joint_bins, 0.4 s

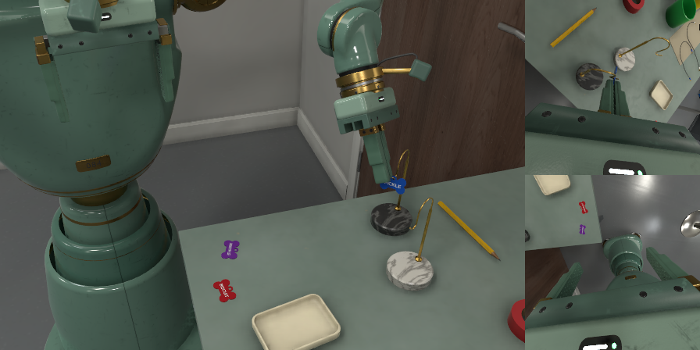R joints 128 6 -90 90 -100 114 -132, 410 38 268, 0 0 -100, 0 -100 0, 110. L joints -10 101 9 130 76 -62 109, 475 387 102, 57 3 -82, 49 -82 30, 1. Torso joints 273. Camera 978 -9 570, -74 30 -61, 38 92 0

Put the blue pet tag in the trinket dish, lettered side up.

127 129 128 129 128 128 128 255 133 39 161 126 141 99 82 1 129
